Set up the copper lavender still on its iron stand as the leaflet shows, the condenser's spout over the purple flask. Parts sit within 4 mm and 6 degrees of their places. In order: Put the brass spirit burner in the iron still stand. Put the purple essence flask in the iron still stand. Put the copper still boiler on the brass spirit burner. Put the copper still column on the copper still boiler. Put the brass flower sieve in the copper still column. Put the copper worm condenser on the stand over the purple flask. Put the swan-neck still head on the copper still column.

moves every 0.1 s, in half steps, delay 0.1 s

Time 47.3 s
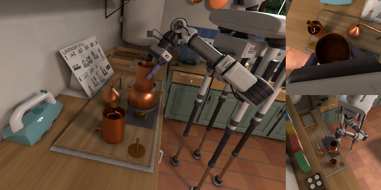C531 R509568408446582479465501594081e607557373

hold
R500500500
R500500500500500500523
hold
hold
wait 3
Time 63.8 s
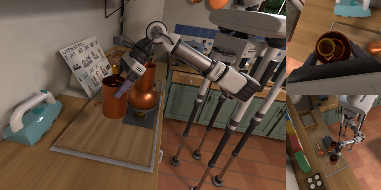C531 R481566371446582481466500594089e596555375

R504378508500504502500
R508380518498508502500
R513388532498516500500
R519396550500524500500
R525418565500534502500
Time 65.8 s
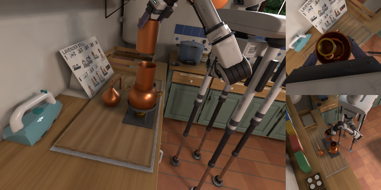C531 R509523434459582540571500571089e587542381

R536530573500540500500e490518498
R534558569500538500500
R527584557500530498500
R521602540500522498500
R513610522502512500500
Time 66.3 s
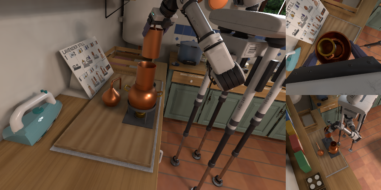C531 R517537451474582550589500546089e584549380

R506616508502506500500
R502614500500502500500
R500608498
R502588498
R502562500
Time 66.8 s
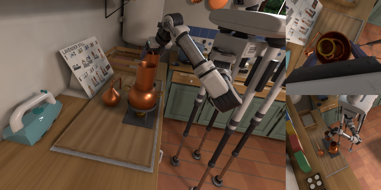C531 R518563453475582552591500542089e588569376

R502534500
R500514500
hold
hold
hold
R502508500500502500500
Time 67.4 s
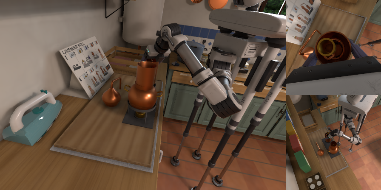C531 R518572453476582552591500542089e590576376

R502516500
R500520500
R500518500
R500516500
R502514500
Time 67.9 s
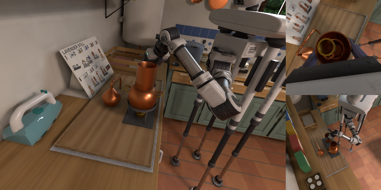C531 R518577453476582552591500541089e590579376

hold
hold
hold
R500504500500500500521
hold
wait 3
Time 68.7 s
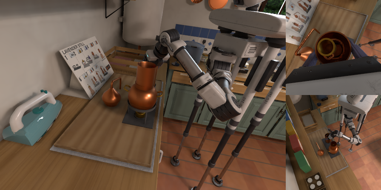C531 R518578453476582552591500542089e591580376

hold
R500496498
R504482490
R509464478
R513438464496502502500
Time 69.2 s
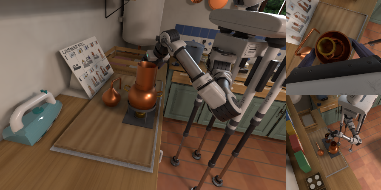C531 R518578453476582552591500541110e591580375

R511418456490506504500
R499408458478510505500
R485410470468516509500e478392511
R466426487460520513500e477374521
R456442501456520513500e457394533
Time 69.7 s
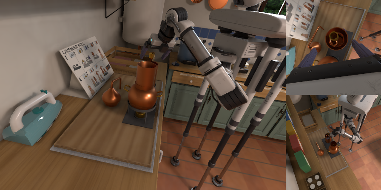C531 R519558443476587542593509535110e590562376

R448458511452520515500e443416543
R442464517452522515500
R442470519452522515500
R442470519452522517500
R438482515452522517500
